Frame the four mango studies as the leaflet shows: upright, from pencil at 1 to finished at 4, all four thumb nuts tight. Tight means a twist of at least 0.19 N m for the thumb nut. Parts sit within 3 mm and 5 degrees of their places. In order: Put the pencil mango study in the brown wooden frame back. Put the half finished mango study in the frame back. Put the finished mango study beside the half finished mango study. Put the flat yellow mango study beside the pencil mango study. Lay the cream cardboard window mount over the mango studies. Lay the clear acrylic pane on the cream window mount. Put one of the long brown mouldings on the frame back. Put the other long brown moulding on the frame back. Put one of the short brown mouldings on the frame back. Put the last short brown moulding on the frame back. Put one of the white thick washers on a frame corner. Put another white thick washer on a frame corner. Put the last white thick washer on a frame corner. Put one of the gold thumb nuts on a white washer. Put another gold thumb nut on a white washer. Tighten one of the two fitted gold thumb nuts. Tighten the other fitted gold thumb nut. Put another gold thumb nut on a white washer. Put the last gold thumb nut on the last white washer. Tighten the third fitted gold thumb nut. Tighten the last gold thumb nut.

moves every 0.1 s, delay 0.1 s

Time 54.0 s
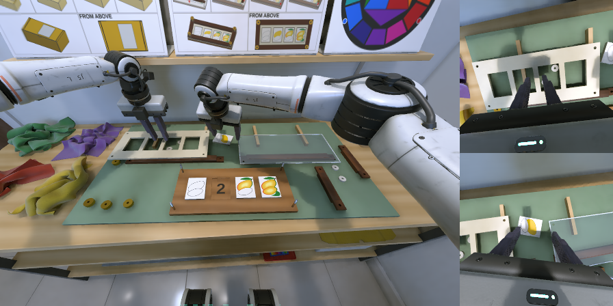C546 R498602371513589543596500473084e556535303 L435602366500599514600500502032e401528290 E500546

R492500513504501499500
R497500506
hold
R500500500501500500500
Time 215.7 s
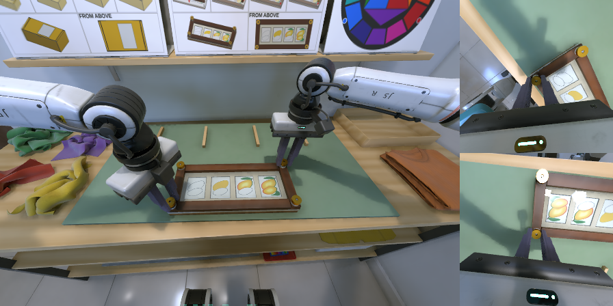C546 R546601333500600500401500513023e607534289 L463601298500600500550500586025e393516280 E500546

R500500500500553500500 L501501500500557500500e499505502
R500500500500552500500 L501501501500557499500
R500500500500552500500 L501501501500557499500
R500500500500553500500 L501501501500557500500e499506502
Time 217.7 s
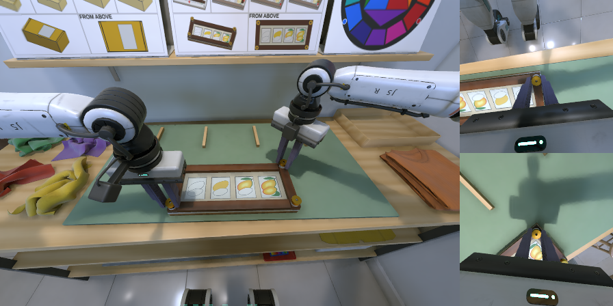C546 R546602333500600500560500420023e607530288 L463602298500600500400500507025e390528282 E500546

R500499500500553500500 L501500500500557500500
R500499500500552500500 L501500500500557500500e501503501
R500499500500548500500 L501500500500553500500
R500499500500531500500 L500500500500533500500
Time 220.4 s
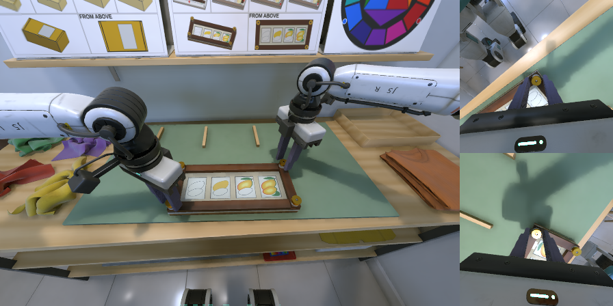C546 R546601333500600500542500409036e606529288 L463601298500600500406500535036e390529282 E500546

R500500500500445500500 L500500500500445500500
R500500500500445500500 L500500500500445500500e501497500
R500500500500445500500 L500500500500444500500
R500500500500445500500 L501500500500444500500e499494499
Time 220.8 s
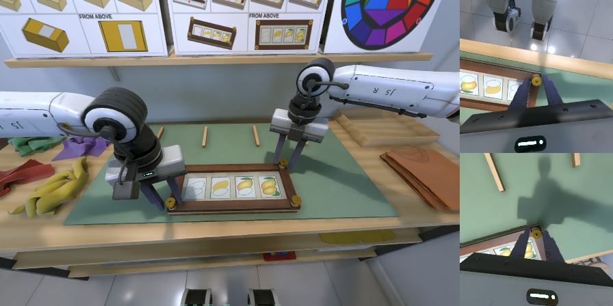C546 R546601333500600500595500470036e607531289 L463602298500600500411500455036e390527282 E500546

R500500500500445500500 L500500500500445499500
R500500500500444500500 L500500500500445499500
R500500500500444501500e501501500 L500500499500445500500e501494499
R500500500500445501500 L500500500500445500500
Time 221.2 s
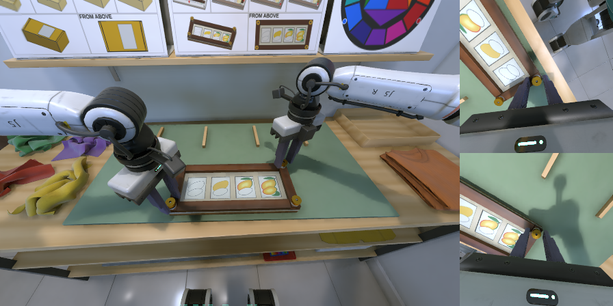C546 R546601333501600500586500551036e607532289 L463602298500600500473500404036e390525282 E500546

R501500500500445500500 L501500500500445500500
R500500500500445500500 L500500500500445500500e500495499
R500500500500445500500 L500500500500445500500
R500500500500445500500 L500500500500445500500
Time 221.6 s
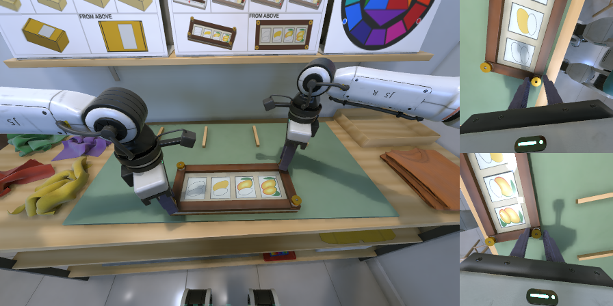C546 R546601333500600500521500598036e607533289 L464602298500600500553500415036e391523282 E500546

R500500500499445500500e499500501 L500500500500445500500e501494499
R500500500499445500500 L500500500500445500500
R500500500500445500500 L500500500500444500500
R500501500500445500500 L500500500500444500500e502493499
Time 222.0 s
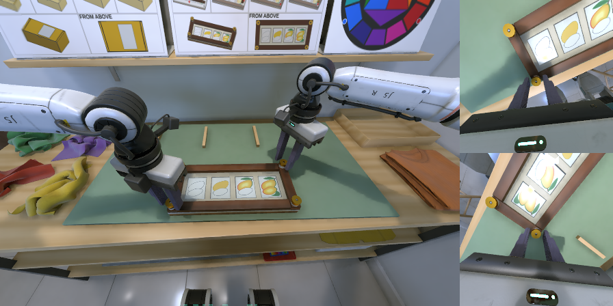C546 R546601333500600500442500582036e607534289 L463602298500600500598500482036e391521281 E500546

R500500500500445500500 L500500500500445500500
R500500500500444500500 L500499500500445500500
R500500500500444500500 L499500500500445500500
R500500500500454500500 L500500500500454500500e503493499
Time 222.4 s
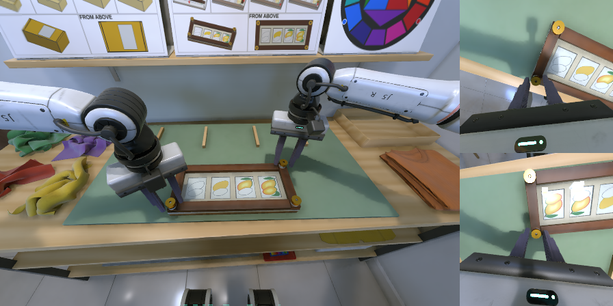C546 R546601333500600500401500512036e607535289 L463602298500600500580500561036e392519281 E500546

R500500500500471500500 L500500500500471500500
R500500500500486500464 L500500500500486500464
hold
hold
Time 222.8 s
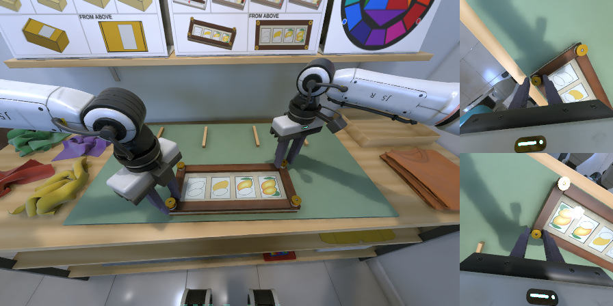C546 R546601333500600500407500464036e607536289 L463602298500600500542500591036e392517280 E500546

R500500500500500500500
L501500500500500500500
hold
R500500500500513500500e501496499 L501500500500513500500
R500500500500535500500 L501500500500536500500
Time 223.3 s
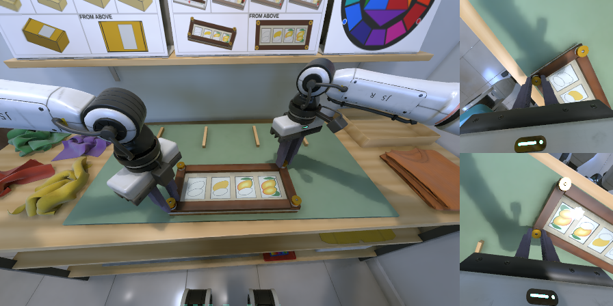C546 R546601333500600500407500464023e607536289 L463602298500600500542500591025e392517280 E500546

R500500500500551500500 L501500500500551500500
R500500500500556500500 L501500500500557500500
R500500500500556500500 L501500500500558500500e499504501
R500500500500556500500 L501500500500558500500
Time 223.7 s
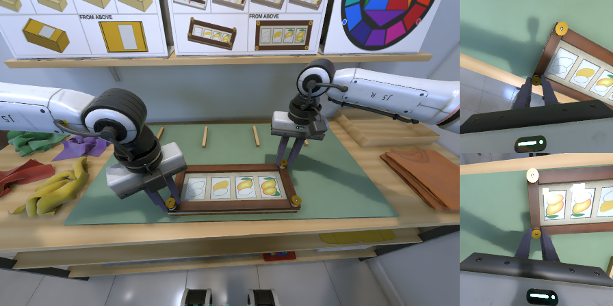C546 R546602333500600500404500529023e607535289 L463602298500600500589500546025e392520281 E500546

R499500500500557500500e499495500 L501500500500558500500
R499500500500557500500 L501499500500558500500
R499500500500556500500 L501499500500557500500e499504501
R499500500500556500500 L501499500500557500500
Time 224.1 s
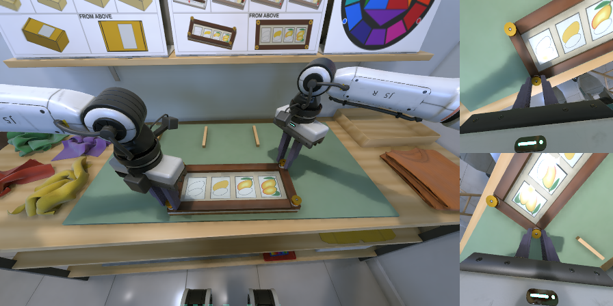C546 R547601333500600500458500591023e607534289 L463601298500600500593500463025e391521281 E500546

R499500500500557499500 L501499500500558500500
R499499500500557499500 L501499500500558500500e500504501
R499499500500556500500 L501499500500558500500
R499499501501556500500 L501499500500558500500
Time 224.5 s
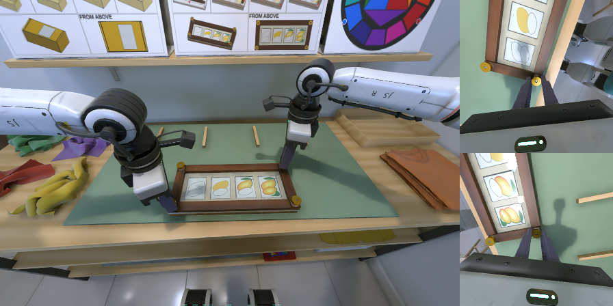C546 R547601333501600499541500591023e607533289 L463602298500600500534500406025e391524282 E500546

R499499501501557500500e500494499 L501499500500558500500e500503501
R499499501501557500500 L501499500500558500500
R499499501501556500500 L501499500500558500500
R500499501501556500500 L501499500499557500500e500503501
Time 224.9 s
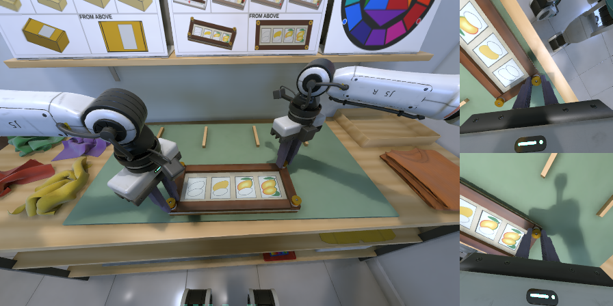C546 R546601333500600499595500530023e607532289 L463602298500600500451500413025e390526282 E500546

R500499501501557499500 L501499500499557500500
R500499501501557499500 L501499500500558500500
R500499501500556499500e499494500 L501499500500558500500e501503501
R500499501500556500500 L501499500500557500500
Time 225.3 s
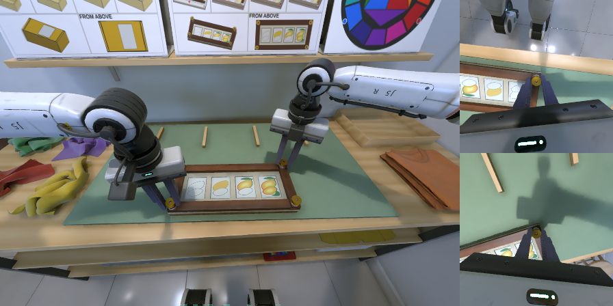C546 R546601333500600500586500448023e607531288 L463602298500600500402500480025e390528282 E500546

R500499501500557499500 L501499500500557500500
R500499500500557499500 L501499500500557500500e499501500
R500499500500556499500 L500499500500557500500
R500499500500556500500 L500499500500557500500
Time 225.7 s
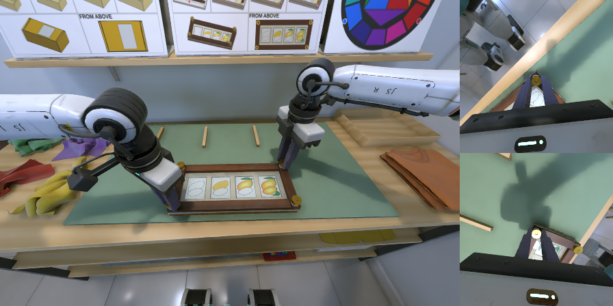C546 R546601333500600500518500402023e607529288 L463602298500600500421500561025e390529282 E500546

R500499500500544500500e500495499 L500499500500544500500
R500499500500522500500 L500499500500521500500
hold
hold
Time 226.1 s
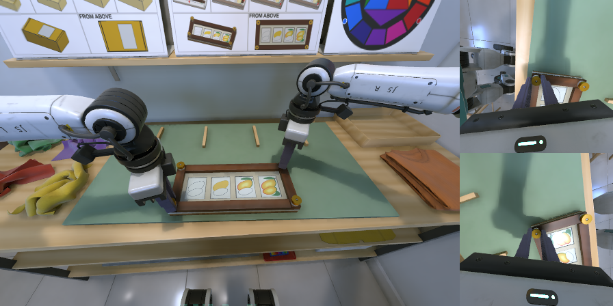C546 R546601333500600500458500409023e606528288 L463602298500600500471500596025e390530282 E500546

L500499500500500500500
hold
R500499499500500500515 L500499500500500500515
R500499499500500500513 L500499500500500500511
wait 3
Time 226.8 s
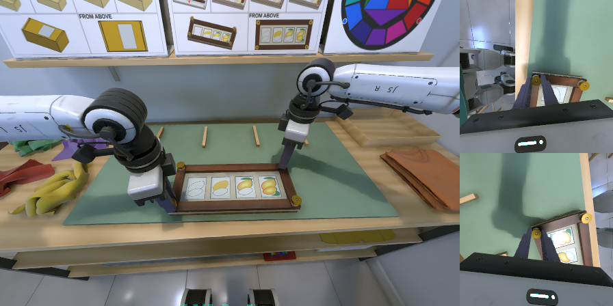C546 R546601333500600500458500409035e606528288 L463602298500600500471500596025e390530282 E500546

hold
hold
hold
R500500500500487500500 L500500500500488500500
R500500501500465500500 L500500500500466500500
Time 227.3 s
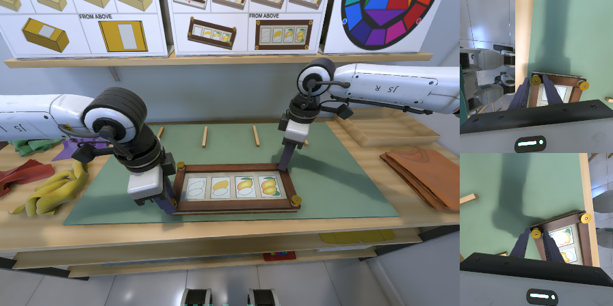C546 R546601333500600500458500409036e606528288 L463602298500600500471500596036e390530282 E500546

R500500501500450500500 L500500500500450500500e502495500
R500500500500446500500 L500500500500445500500
R500500499500445500500 L500500500500445500500
R500500500500445500500e501501500 L500500500500445500500e500495499
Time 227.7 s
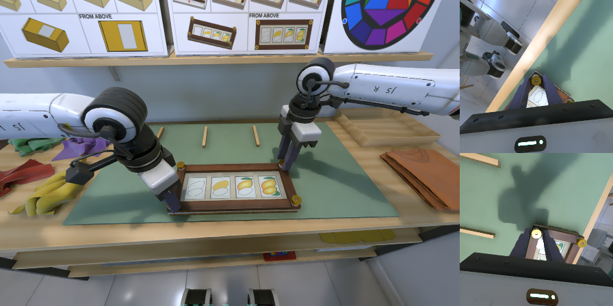C546 R546601333500600500521500402036e606529289 L463601298500600500419500559036e390529282 E500546

R500500500500445500500 L500500500500445500500
R500500500500445500500 L501500500500445500500
R500500500500445500500 L500500500500445500500e499496499
R500500500500445501500 L500500500500444499500
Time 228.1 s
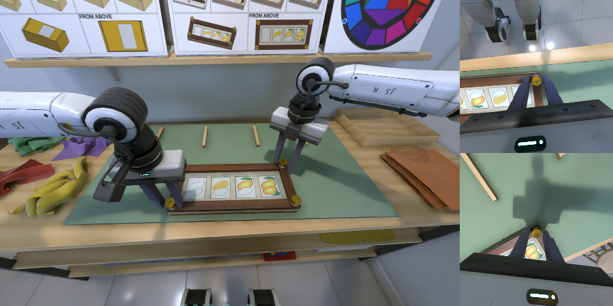C546 R546601333501600500586499449036e606530289 L463602298500600500402500481036e391528283 E500546

R500500500500444501500 L500500500500444499500
R501500500500444500500e500501500 L500500500500445500500e500493499
R500500500500445500500 L500500500500445500500
R500500500500445500500 L500499499500445500500
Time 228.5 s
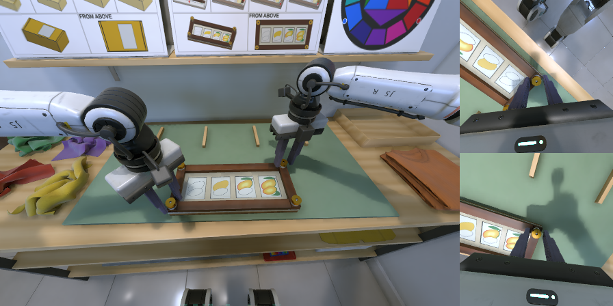C546 R546601333500600500595500530036e607532289 L463602298500600500449500414036e390526282 E500546

R500500500500445500500 L500500499500445500500
R500500500500445500500 L500500500500445500500e501494499
R500500500500445500500 L500500500500445500500
R500500500499445500500e500500500 L500500501500445500500
